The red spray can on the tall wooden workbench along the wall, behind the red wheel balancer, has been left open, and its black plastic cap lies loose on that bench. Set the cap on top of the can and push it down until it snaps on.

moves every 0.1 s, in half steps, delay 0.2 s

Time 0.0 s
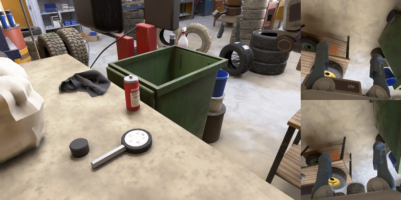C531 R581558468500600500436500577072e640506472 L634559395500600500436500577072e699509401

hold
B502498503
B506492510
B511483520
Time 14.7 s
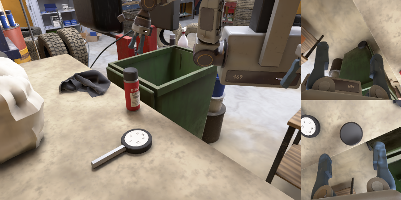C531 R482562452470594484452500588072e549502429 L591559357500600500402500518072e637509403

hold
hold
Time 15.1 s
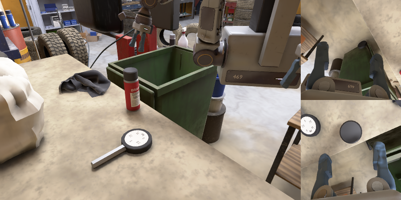C531 R482561452470594484452500588072e549502429 L591559357500600500402500518072e637509403

hold
hold
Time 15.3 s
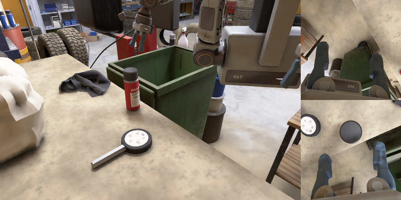C531 R482561452470594484452500588072e549502429 L591559357500600500402500518072e637509403

hold
hold
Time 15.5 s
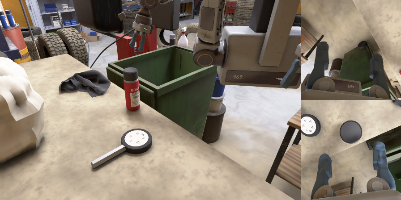C531 R482561452470594484452500588072e549502429 L591559357500600500402500518072e637509403

hold
hold
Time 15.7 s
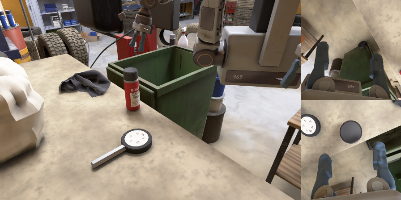C531 R482561452470594484452500588072e549502429 L591559357500600500402500518072e637509403

done
